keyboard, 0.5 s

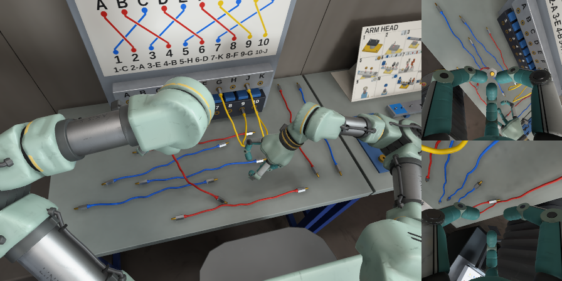R 147 694 384, -46 89 -3, 50 23 -83, 42, tips 0 -29 133, 25 14 133, -25 15 133. L -91 476 339, -25 85 45, -19 -50 84, 12, tips 0 15 132, 14 -8 133, -10 -6 130. Base. Camera 1698, 3 82 57, 100 -3 0

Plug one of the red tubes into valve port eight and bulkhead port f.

R> d1 L> d39 r25 s2 x12
